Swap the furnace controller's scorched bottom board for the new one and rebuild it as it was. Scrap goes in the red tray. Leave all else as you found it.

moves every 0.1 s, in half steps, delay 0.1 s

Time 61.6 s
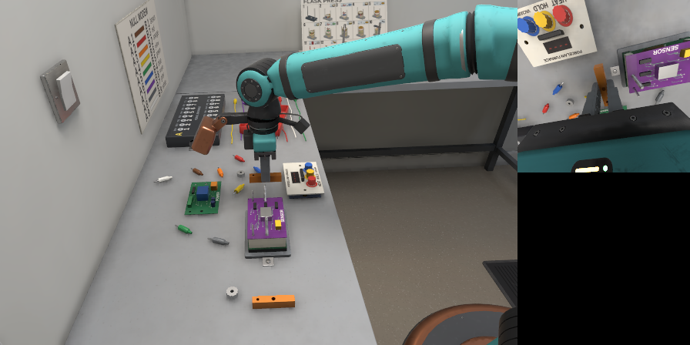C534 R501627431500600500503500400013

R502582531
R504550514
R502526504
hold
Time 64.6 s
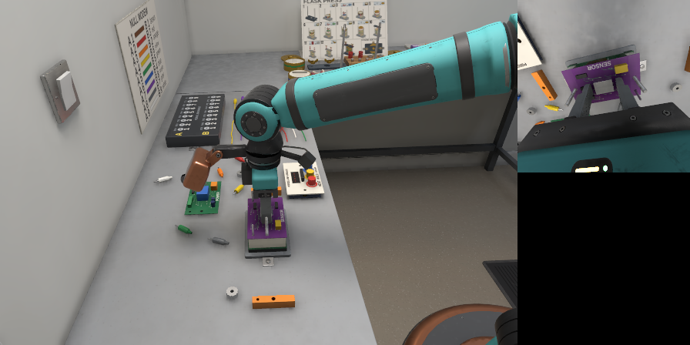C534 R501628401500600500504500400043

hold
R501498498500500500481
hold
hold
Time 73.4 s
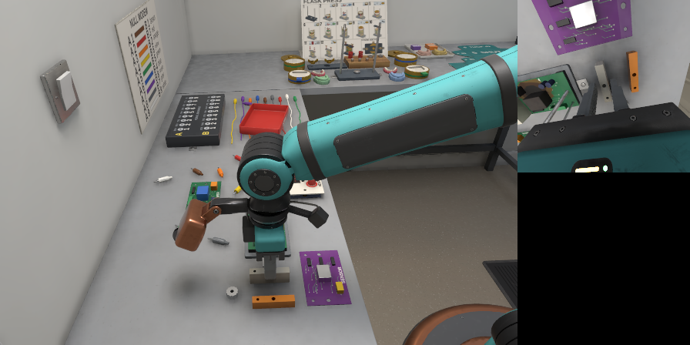C534 R502631369500600501504501400025

R499384568
R499388584
R497396595
R498406604
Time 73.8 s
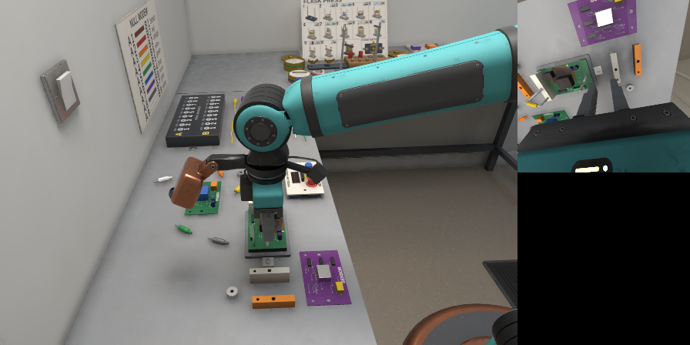C534 R502614380500600500504500400025

R496418612
R495440622
R495466628
R496510621
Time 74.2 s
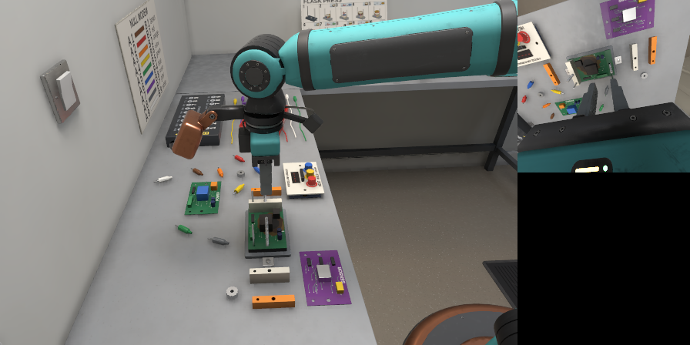C534 R501602397500600500504500400025

R496554605
R499592578
R500616552
R502626528
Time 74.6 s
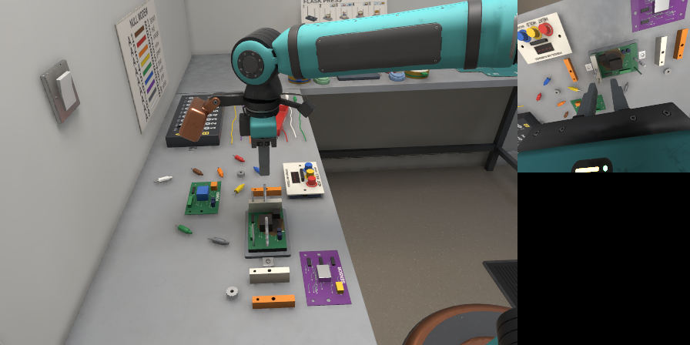C534 R500610413500600500504500400025

R502624513
R503606503500500500500
R503584500
R501550498
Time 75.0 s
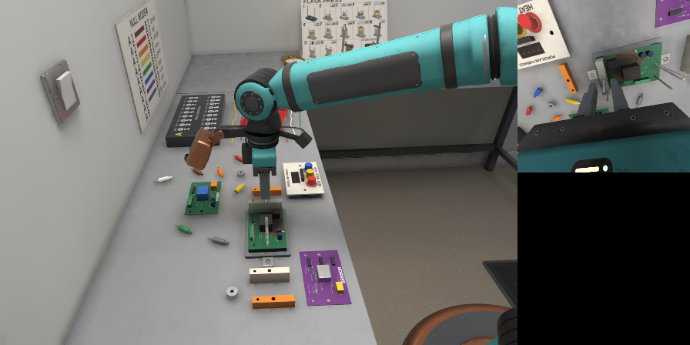C534 R500627416500600500504500400025

hold
hold
hold
hold
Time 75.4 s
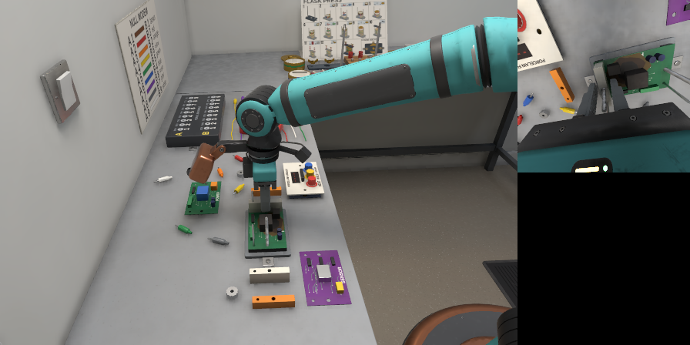C534 R500634416500600500504500400025

R503498500500500500484
hold
hold
R501498498
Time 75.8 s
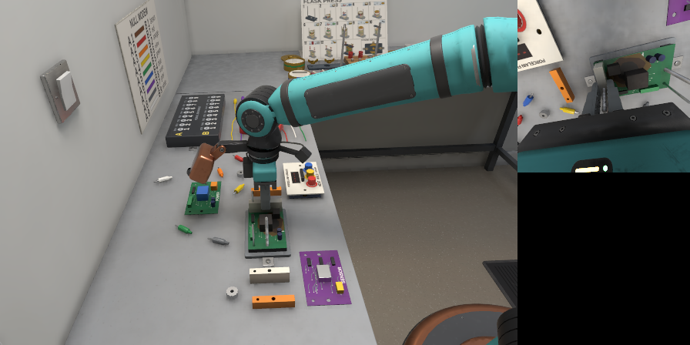C534 R500634416500600500504500400013

R501494498
R501472498
R501444498
R501406498
R501380498
R501370498
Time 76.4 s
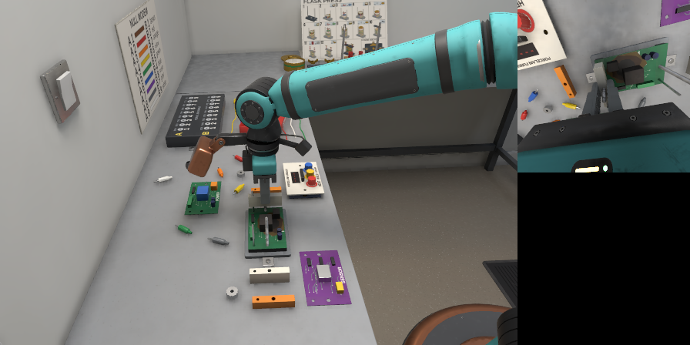C534 R500628415500600500504500400013

R506380500
R521414500
R543454503
R573502505
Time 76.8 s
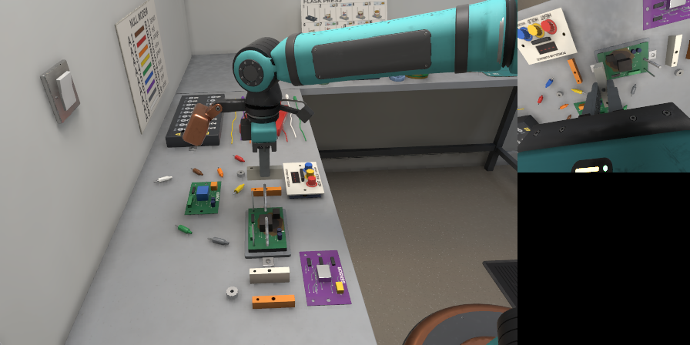C534 R501609415500600500504500400013

R597542504
R604578505
R601600505
R584618504
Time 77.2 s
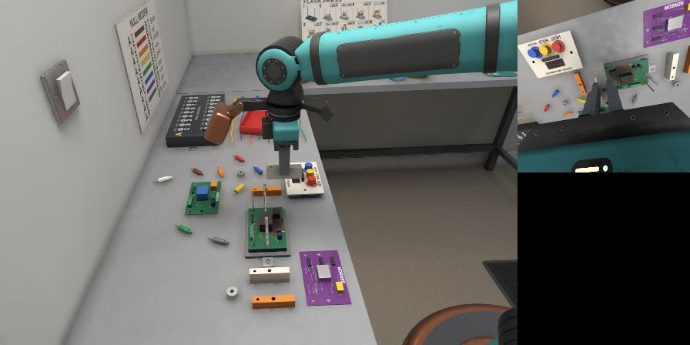C534 R515614416500600500504500400013

R567624502
R543612500
R524590500
R511556499
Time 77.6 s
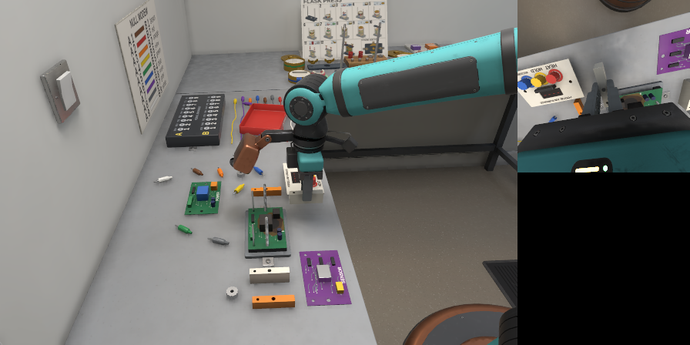C534 R525631417500600500504500400013

hold
hold
R501500498
hold
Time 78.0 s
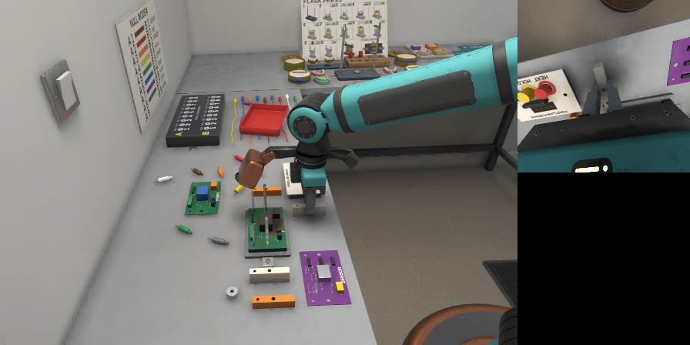C534 R526638417500600500504500400013

hold
R500498500500500500512
hold
hold
hold
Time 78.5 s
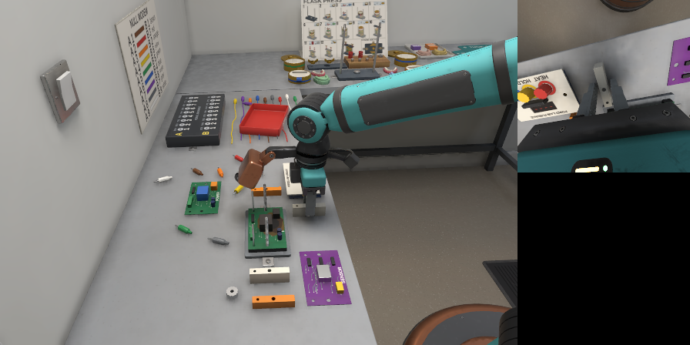C534 R526639417500600500504500400025

R501488498500498500500
R501470498500494500500
R500452497500484500500
R498436496500470500500
R492428493500458500500
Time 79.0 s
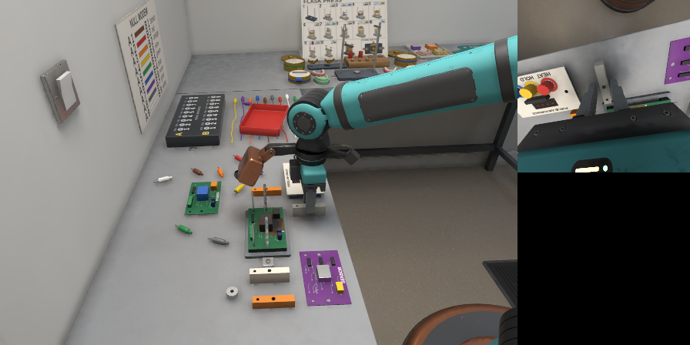C534 R526636417500600500506500400025

R487424491500452500500
R482424487500450500500
R477424483500450500500
R474426481500448500500
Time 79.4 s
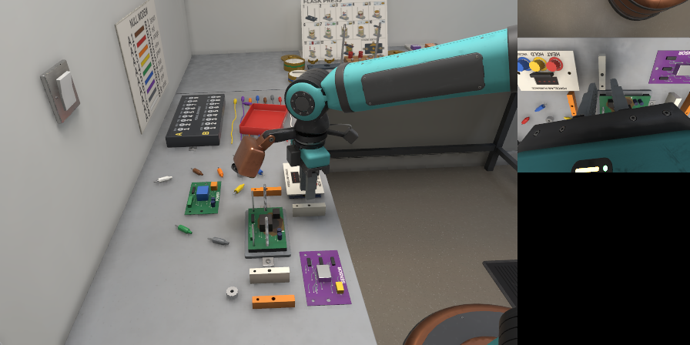C534 R524625416500600500529500404025

R469430478500448500500
R464432477500448500500
R461436474500450500500
R457442471500450500516
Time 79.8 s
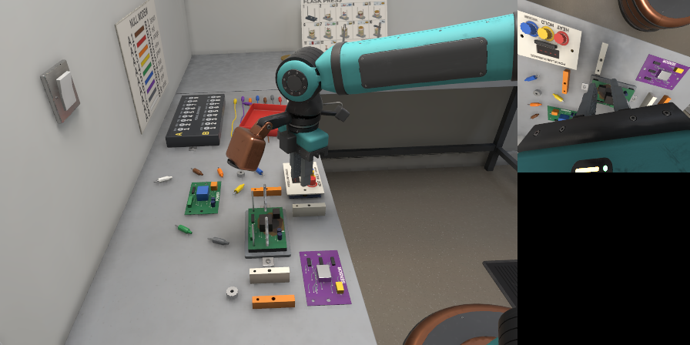C534 R519614413500600500555500416025

R451450465500450500500
R445468463500448500500
R443490462500448500500
R445516466499448502500
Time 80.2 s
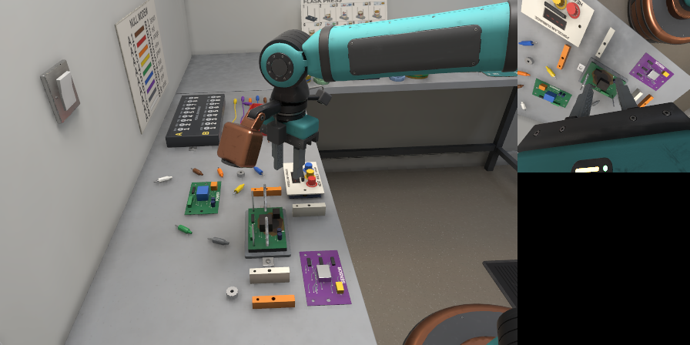C534 R512606408500600501575500434041

R454540471499448502500
R466556478499450502500
R477568483500450500500
R485574487500450500500
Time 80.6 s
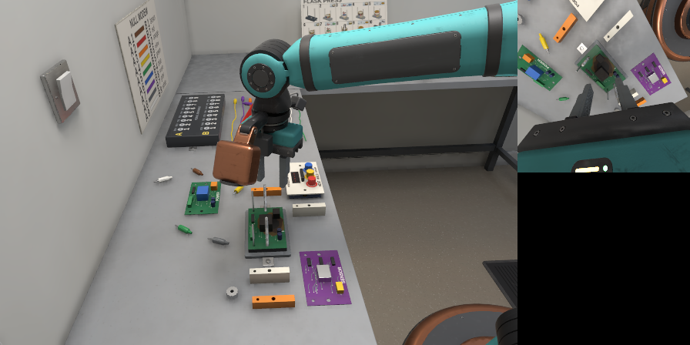C534 R504610403500600500591501458041

R489574491500448500500
R494574495500448500500
R497572497500450500500
R498570499500458500500
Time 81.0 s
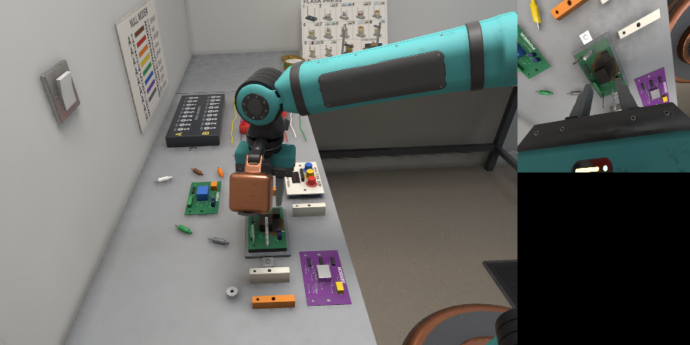C534 R501623402500600500599500488041

R501566498500472500500
R501552498
R501532498500494500500
hold
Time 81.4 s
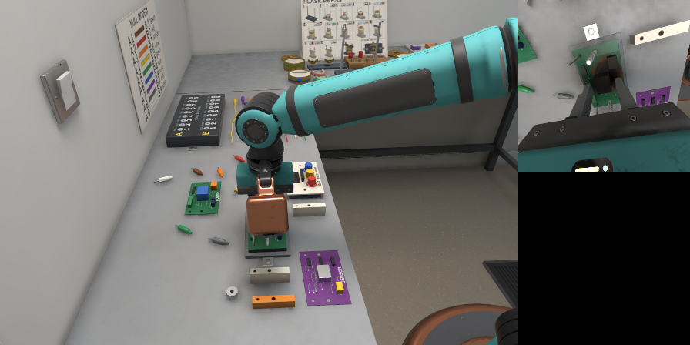C534 R501633402500600500600500503041

hold
hold
hold
R503498500500500500479
hold
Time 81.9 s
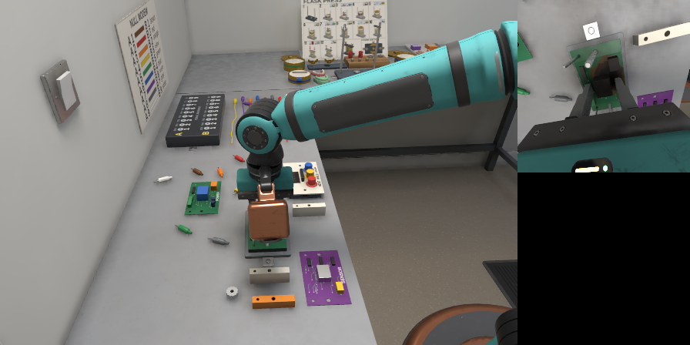C534 R501634401500600500600500504041

hold
R503498500
R503484500
R503462500
R503426500500500500490
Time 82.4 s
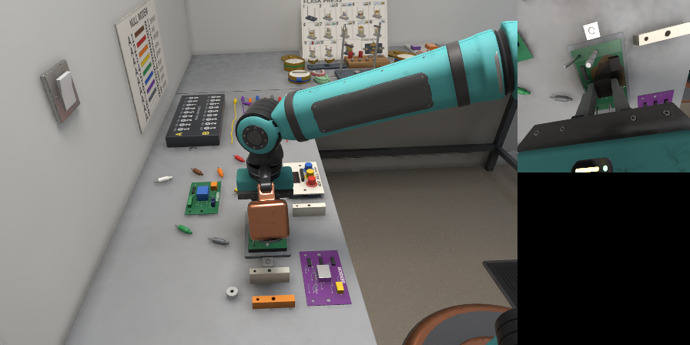C534 R501634401500600500600500504027

R503392500
R503374500
R503376500
R502398513
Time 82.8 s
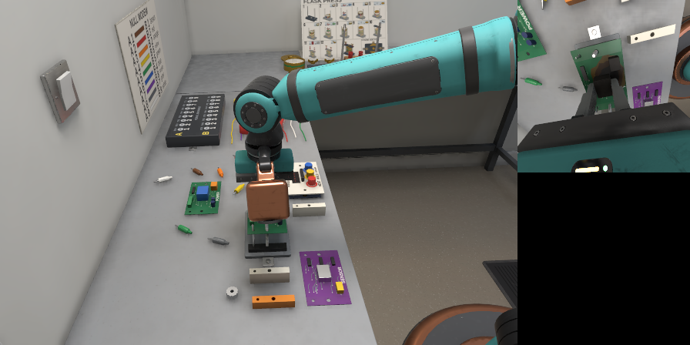C534 R501619401500600500600500504027

R503426537500502500500
R501452569500504500500
R499472605500508500500
R500486629500508500500
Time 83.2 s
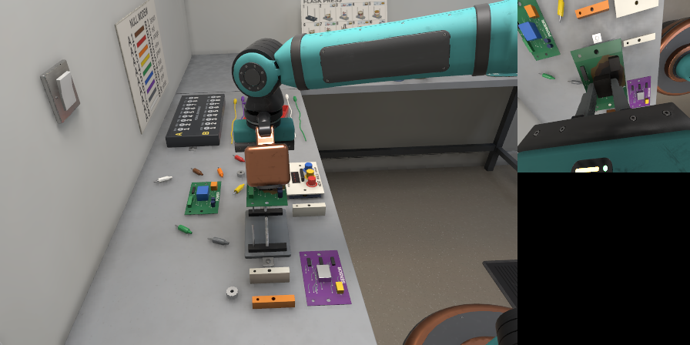C534 R501608406500600500600500503027

R501494643500508500500
R501500649500508500500
R501504652503510500500
R500506653503510500500
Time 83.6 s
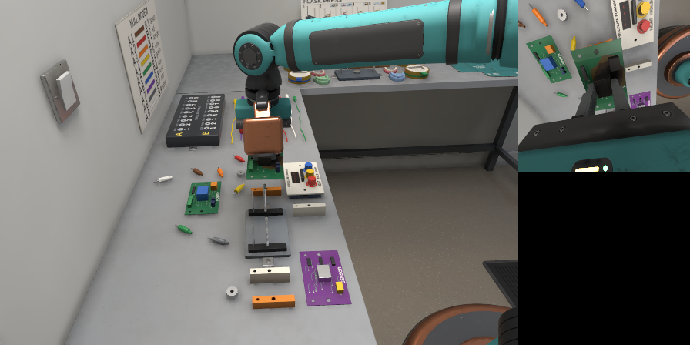C534 R501606426500600499600500499027

R500508653503510500500
R500508653502508501500
R501510652502508501500
R501512652502508501500
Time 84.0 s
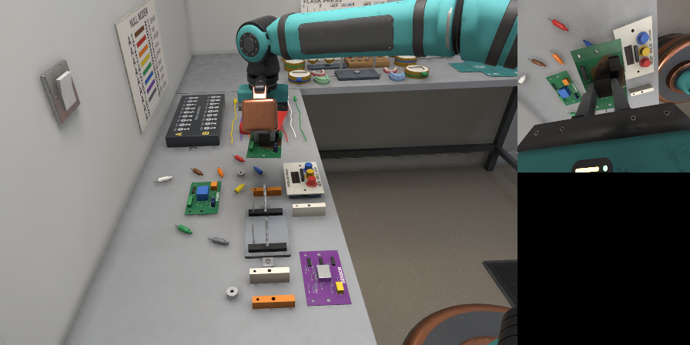C534 R501608450500600500600500494027

R501514652501508498500
R500516650501510498500
R500518650501510498500
R500518650503510500500
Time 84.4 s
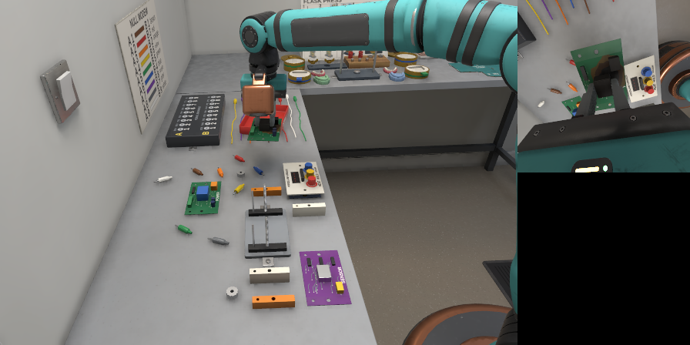C534 R501610473500600499599500489027

R501518649503508500500
R500520648502508501500
R500522648502508501500
R500524648502508501500
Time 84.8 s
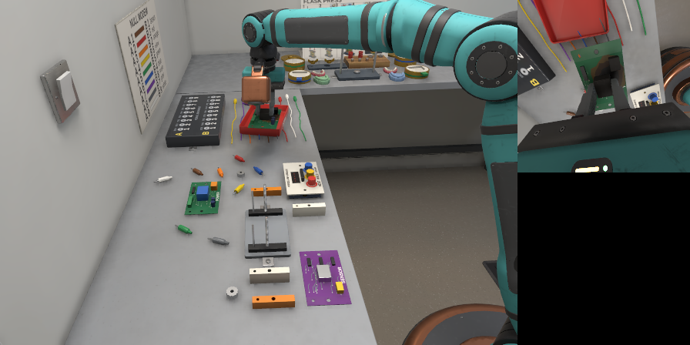C534 R501613497500600500599500485027

R500526648503508500500
R501528646501510498500
R500534640501510498500
R501536625500508500500
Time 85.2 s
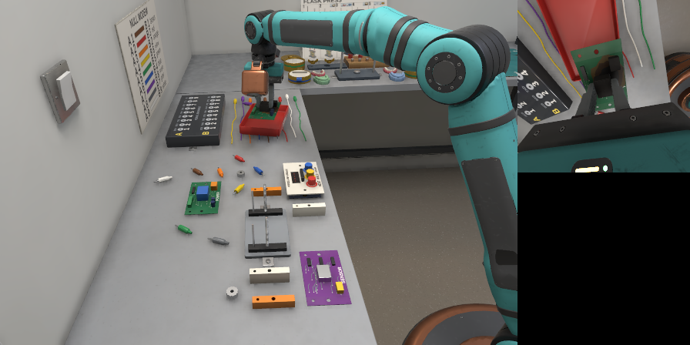C534 R500618520500600500598500480027

R501538596502506501500
R500530564502504501500
R501518533
hold
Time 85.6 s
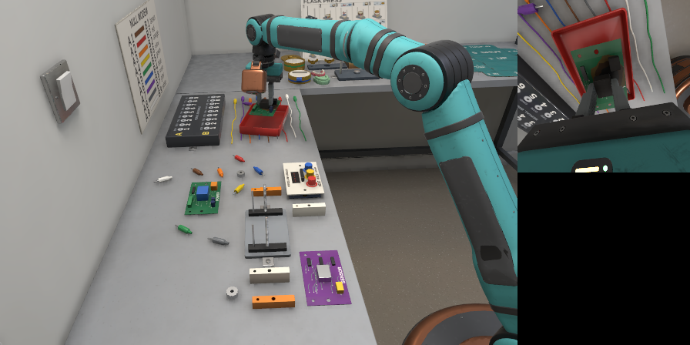C534 R500624537500600499597500476027

R502500501
hold
hold
hold
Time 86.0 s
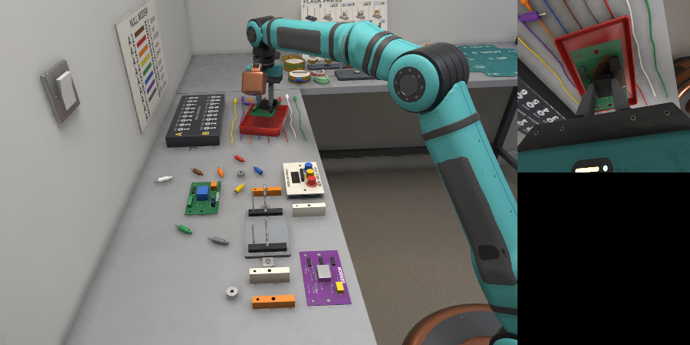C534 R500625539500600500597500476027

hold
R501496496
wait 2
R498508496500498500500
R495522496
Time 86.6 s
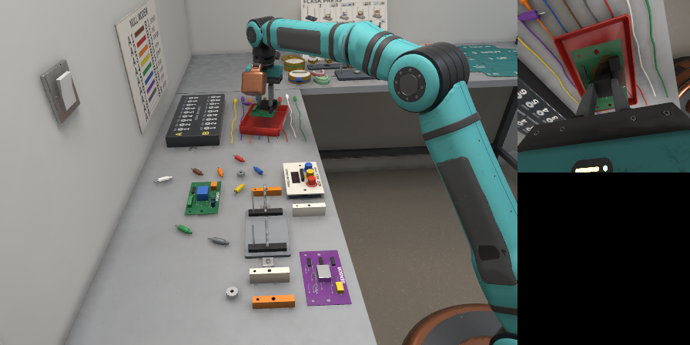C534 R500626539500600500597500476027

R494542495500496500500
R495552496
R500550497
R501542498
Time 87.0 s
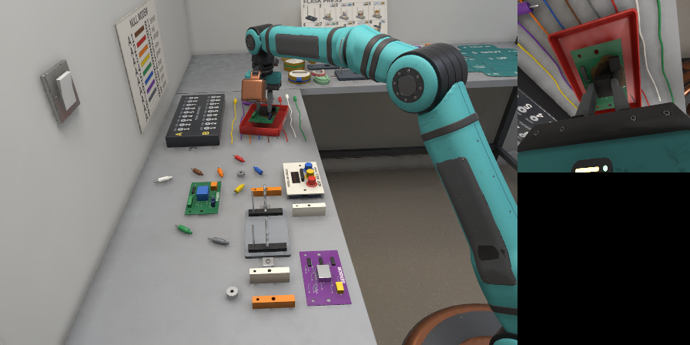C534 R499632539500600500597500477027

R501524498
hold
hold
hold
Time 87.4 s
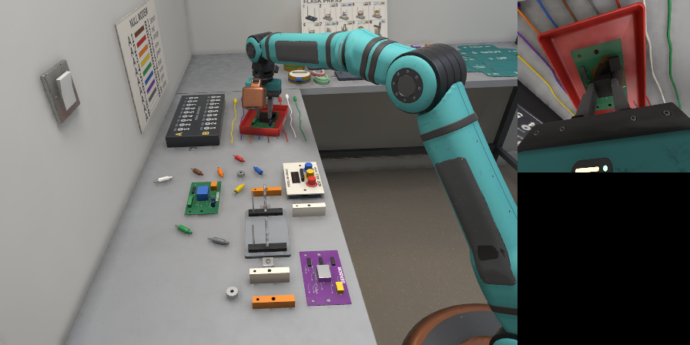C534 R499637539500600500597500478027

hold
R501498498500500500514
hold
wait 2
R501484496
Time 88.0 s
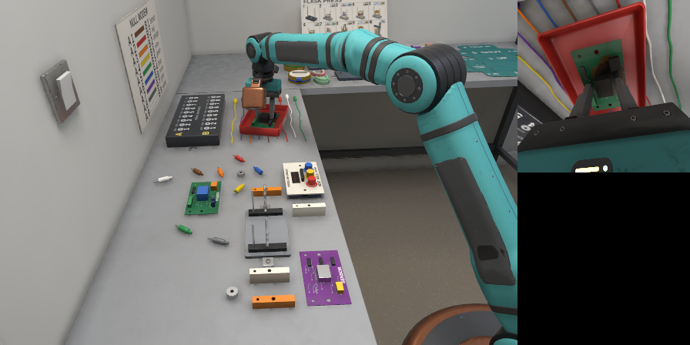C534 R499637539500600500597500478041

R501464496
R494444482
R487436457500496500500
R475440425500494500500
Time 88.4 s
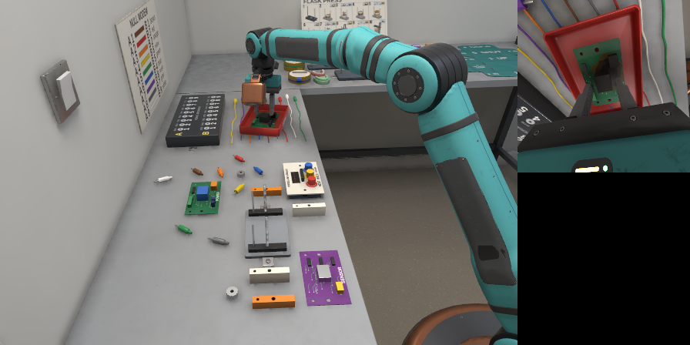C534 R499632538500600500597500478041

R464448395500492500500
R457460376500492500500
R455470366500490500500
R453478362500490500500
